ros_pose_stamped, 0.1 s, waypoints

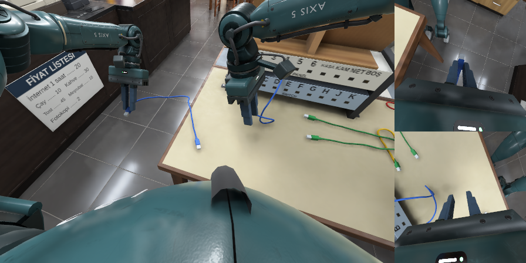R 423 -84 144, -14 -32 -94, -91 41 0, 29. L 479 291 73, -58 4 -82, 6 100 0, 13. Base. Head 8 52. Camera 104 11 465, 61 9 -79, 14 -99 0
right_pose: {position: {x: 0.4230, y: -0.0844, z: 0.1435}, orientation: {x: 0.536, y: -0.825, z: 0.096, w: 0.149}}
right_gripper: {position: 0.0289}
left_pose: {position: {x: 0.4793, y: 0.2913, z: 0.0726}, orientation: {x: -0.029, y: -0.952, z: -0.010, w: 0.303}}
left_gripper: {position: 0.0129}
base: {forward: 0.0000, left: 0.0000, turn_left: 0.000}
head: {pan: 0.140, tilt: 0.908}

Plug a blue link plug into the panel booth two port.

right_pose: {position: {x: 0.4381, y: 0.0068, z: 0.1093}, orientation: {x: 0.283, y: -0.939, z: 0.059, w: 0.184}}
left_pose: {position: {x: 0.4790, y: 0.2901, z: 0.0729}, orientation: {x: -0.029, y: -0.952, z: -0.010, w: 0.303}}
left_gripper: {position: 0.0002}
base: {forward: -0.0002, left: 0.0001, turn_left: 0.000}
head: {pan: 0.137, tilt: 0.903}
